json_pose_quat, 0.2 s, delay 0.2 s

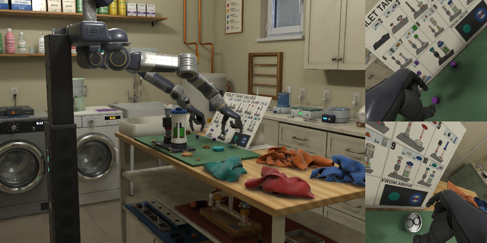R 697 -170 93, -1 0 -100, 86 -51 0, 47, tips 15 5 124, 15 89 125, 6 44 74, -10 40 66, -22 39 59. L 671 138 69, 0 0 -100, -98 19 0, 21, tips 15 -21 124, 15 -72 125, 6 -43 74, -10 -40 66, -22 -39 60. Base. Camera -468 -1840 451, 46 87 -15, 88 -47 0
{"right": {"position": [0.697, -0.170, 0.093], "rotation": [0.001, -0.870, -0.493, 0.002], "gripper": 0.047, "thumb": [0.015, 0.005, 0.124], "index": [0.015, 0.089, 0.125], "middle": [0.006, 0.044, 0.074], "ring": [-0.010, 0.040, 0.066], "little": [-0.022, 0.039, 0.059]}, "left": {"position": [0.671, 0.138, 0.069], "rotation": [0.001, 0.638, -0.770, 0.001], "gripper": 0.021, "thumb": [0.015, -0.021, 0.124], "index": [0.015, -0.072, 0.125], "middle": [0.006, -0.043, 0.074], "ring": [-0.010, -0.040, 0.066], "little": [-0.022, -0.039, 0.060]}, "base": [0.000, 0.000, 0.000]}

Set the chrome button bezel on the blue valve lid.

{"right": {"position": [0.698, -0.170, 0.074], "rotation": [-0.001, -0.869, -0.495, 0.001], "thumb": [0.015, 0.004, 0.124], "middle": [0.007, 0.043, 0.073], "ring": [-0.010, 0.040, 0.065], "little": [-0.021, 0.039, 0.059]}, "left": {"position": [0.670, 0.138, 0.068], "rotation": [0.002, 0.638, -0.770, 0.001], "ring": [-0.010, -0.040, 0.067]}}
